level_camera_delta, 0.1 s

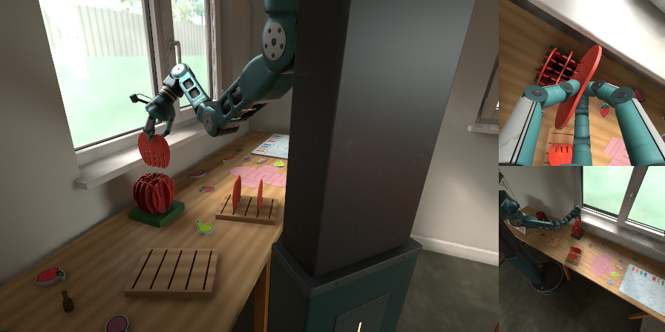R -340 287 962, -39 90 17, 40 0 92, 0, tips 0 -11 152, 5 3 151, -5 3 151. Base. Camera 1353, 0 38 92, 100 -1 0

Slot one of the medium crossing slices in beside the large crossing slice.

R500523500499500501524t500524485i473485478m526485477 B500500500
